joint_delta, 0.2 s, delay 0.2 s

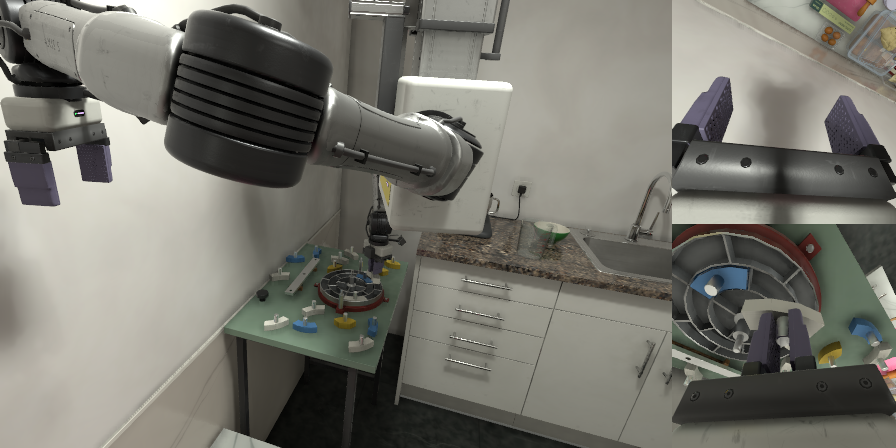R joints 13 80 -103 125 -1 -44 53, 44 -393 942, 1 0 -100, -64 77 0, 13. L joints 114 57 -101 95 104 -98 38, 525 358 1427, 0 0 -100, 0 100 0, 94. Torso joints 604. Base. Camera 183 814 1572, 1 -93 -36, -100 -3 6

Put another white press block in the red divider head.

R455500513421447573644487 B500500500
